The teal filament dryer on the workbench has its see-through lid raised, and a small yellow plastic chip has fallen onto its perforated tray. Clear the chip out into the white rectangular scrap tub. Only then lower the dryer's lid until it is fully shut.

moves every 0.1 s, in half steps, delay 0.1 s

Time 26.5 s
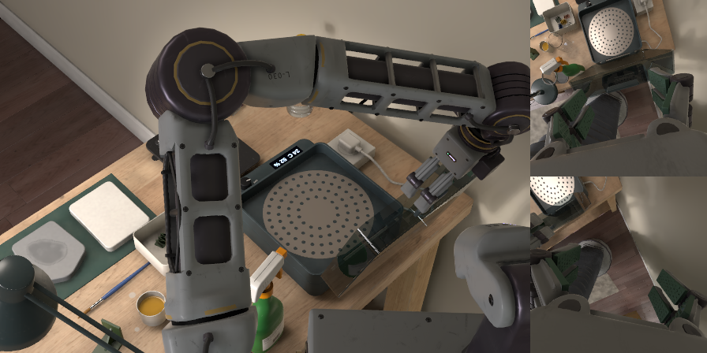C550 R618704447500600500600500496112e679664369 L562731443480595524576500565096e473651406

R494500497 L490550513
L490554517
L490550513
L493538509
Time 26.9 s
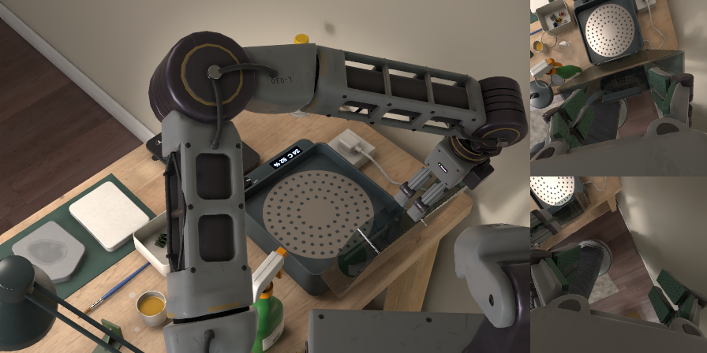C550 R618704447500600500600500496112e679664369 L561741446480595523576500565096e474655409

L494522503
hold
hold
L497500496500500500470
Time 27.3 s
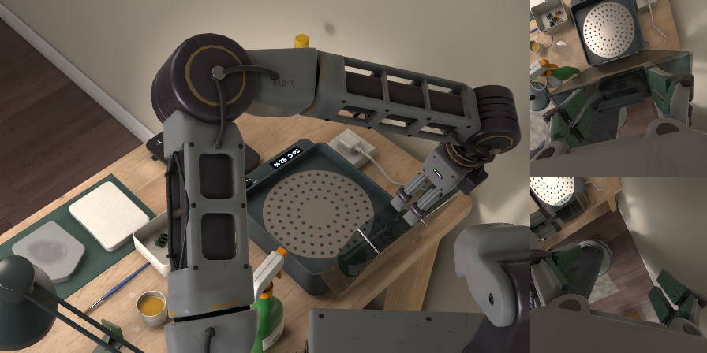C550 R618704447500600500600500496112e679664369 L561745448480595523576500565096e474657411

L496500498
hold
hold
hold
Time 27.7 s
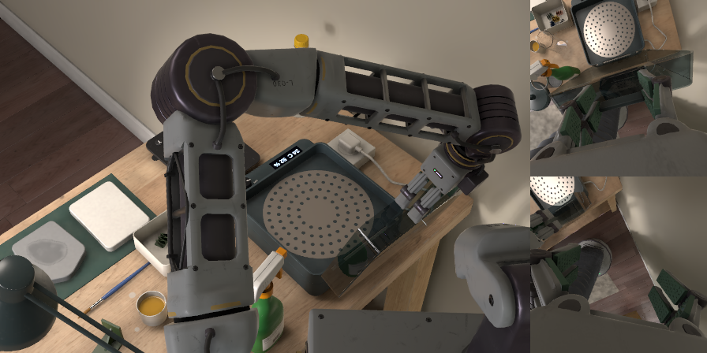C550 R618704447500600500600500496112e679664369 L560745447480595523576500565069e474657411

hold
L494500499500500500495
L487494509
L475488521
L461482538500500498500
